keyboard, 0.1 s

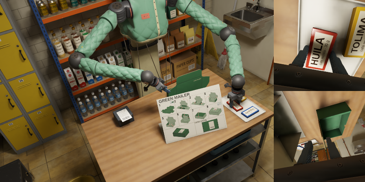R 52 1043 1291, 57 78 26, -35 -5 94, 37. L 525 1238 1272, 1 100 0, 92 0 39, 55. Base. Camera 2058, -9 62 78, 99 15 0

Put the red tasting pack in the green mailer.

L> x3
